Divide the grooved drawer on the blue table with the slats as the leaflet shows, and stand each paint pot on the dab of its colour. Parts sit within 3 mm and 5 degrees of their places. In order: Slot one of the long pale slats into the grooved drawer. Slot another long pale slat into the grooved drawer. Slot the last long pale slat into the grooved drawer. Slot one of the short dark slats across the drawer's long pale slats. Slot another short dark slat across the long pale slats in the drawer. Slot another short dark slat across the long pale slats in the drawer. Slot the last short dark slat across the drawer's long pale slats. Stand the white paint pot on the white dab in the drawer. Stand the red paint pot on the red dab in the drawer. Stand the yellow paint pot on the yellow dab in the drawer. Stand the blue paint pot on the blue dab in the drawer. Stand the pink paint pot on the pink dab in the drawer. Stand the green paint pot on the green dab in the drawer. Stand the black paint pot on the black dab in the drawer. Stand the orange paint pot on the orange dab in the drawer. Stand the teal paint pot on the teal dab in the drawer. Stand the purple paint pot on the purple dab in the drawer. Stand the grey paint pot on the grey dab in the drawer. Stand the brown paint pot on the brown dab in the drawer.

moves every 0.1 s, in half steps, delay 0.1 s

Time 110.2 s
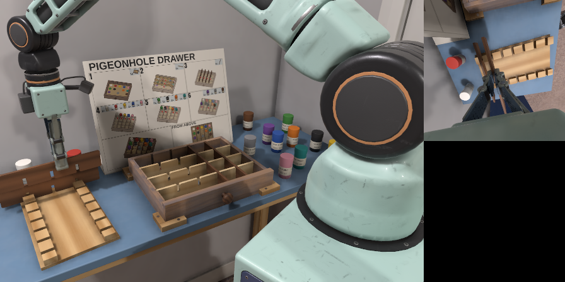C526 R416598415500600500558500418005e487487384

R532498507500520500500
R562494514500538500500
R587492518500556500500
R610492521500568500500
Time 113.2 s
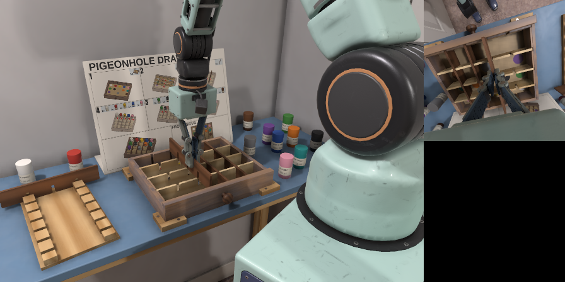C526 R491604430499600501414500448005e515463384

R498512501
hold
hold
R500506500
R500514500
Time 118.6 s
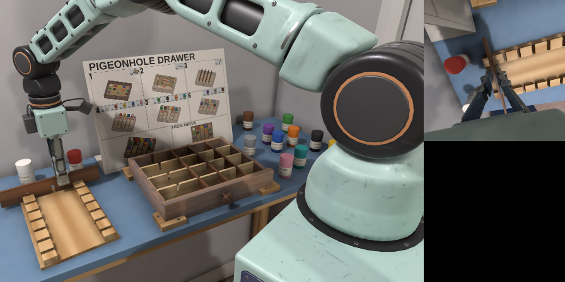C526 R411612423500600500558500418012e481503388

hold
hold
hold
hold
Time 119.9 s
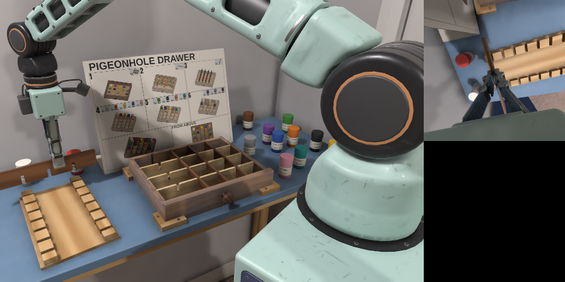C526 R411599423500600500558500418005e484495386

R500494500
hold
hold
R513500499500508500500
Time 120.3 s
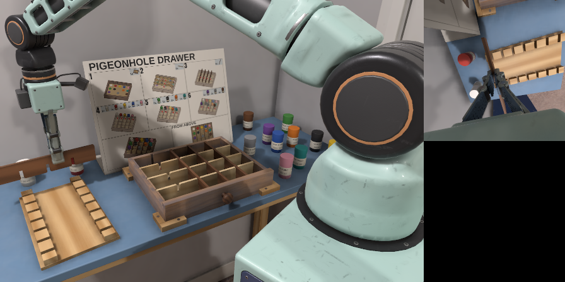C526 R411598423500600500558500418005e484495386

R530498496500518500500
R554494493500534500500
R577492489500550500500
R601490489499564498500
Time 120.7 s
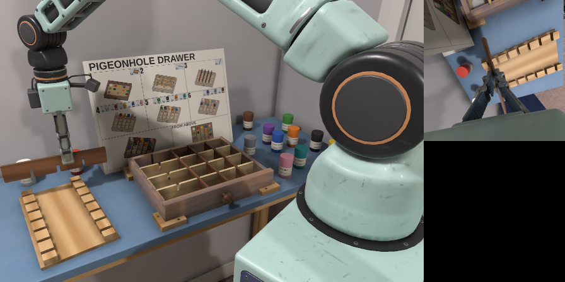C526 R422597421499600501535501406005e490484385

R615490490499574498500
R621492493499580498500
R623494496499584498500
R622496502496586498500
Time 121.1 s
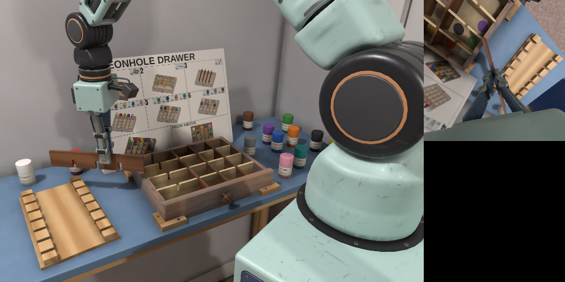C526 R448595420499600501477501403005e502468380

R620500506496584498500
R609502512499580498500
R594504514501572497500
R568506513499554498500
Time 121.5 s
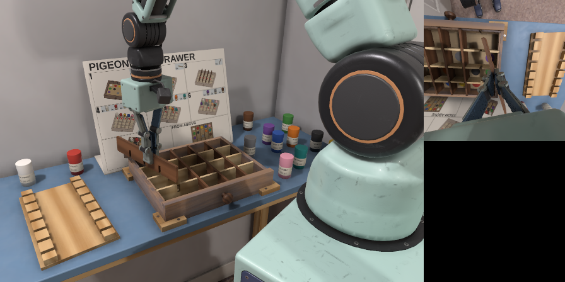C526 R472596422499600500425500434005e510460377

R546510510499536498500
R526510508501520497500
R511510503
R503506501500502500500
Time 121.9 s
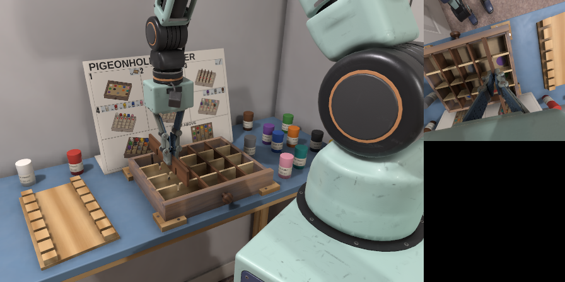C526 R479598423500600500414500449005e511460377

hold
hold
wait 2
R501502497
R500508496502500499500
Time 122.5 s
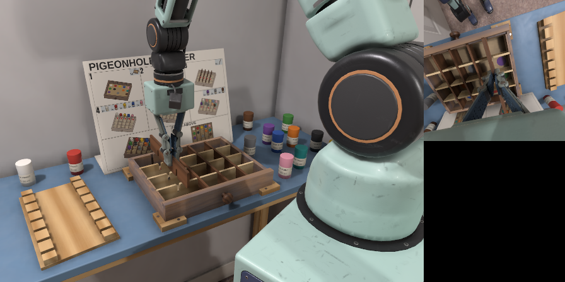C526 R479598423500600500414500449005e511460378

R500514496
R499516498
R502512499
R502506496
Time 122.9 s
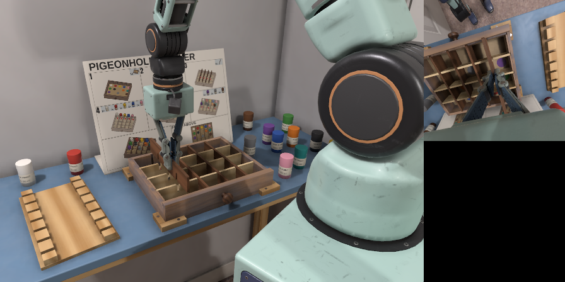C526 R479601423500600501414501449005e509462378

R502508496
R502516499
R502520499
R500518500
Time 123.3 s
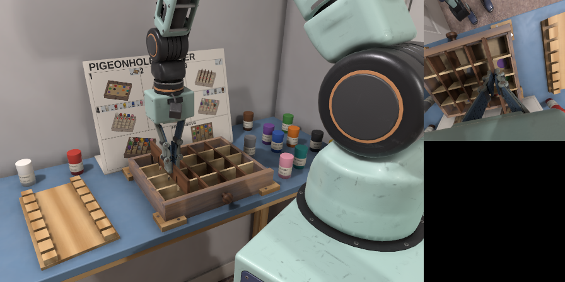C526 R479604422500600501414500449005e508463380

R500512500
hold
hold
hold
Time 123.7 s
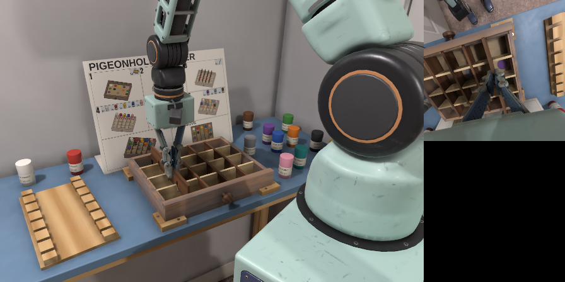C526 R479606422500600501414500449005e508464380

R500506500
R500514500
R500526500
R500532500
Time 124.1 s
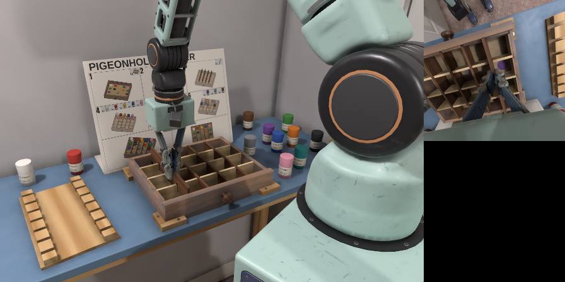C526 R479609422500600501414500449005e507466382

R500528500
R500518500
R500508500
R500504500
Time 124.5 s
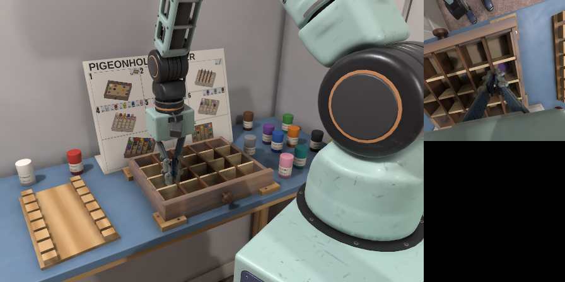C526 R479613423500600501414500449005e505469384

hold
hold
R500504500500500500518
hold
hold
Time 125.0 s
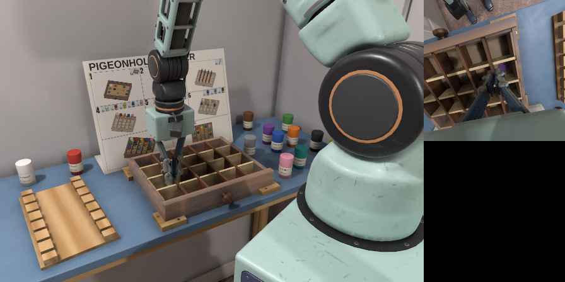C526 R479614423500600501414500449013e505469384

hold
hold
hold
R500492500
R500480500
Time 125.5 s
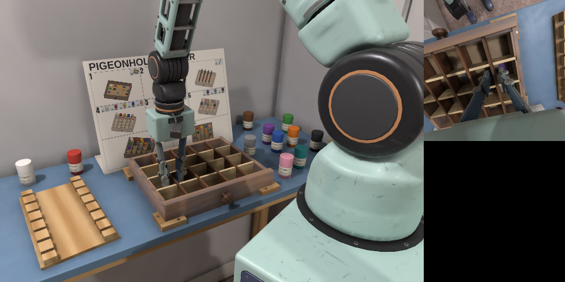C526 R479613423500600501414500449024e505468384

R497456499
R491428501
R472416503503500501528
R441420507507500503500
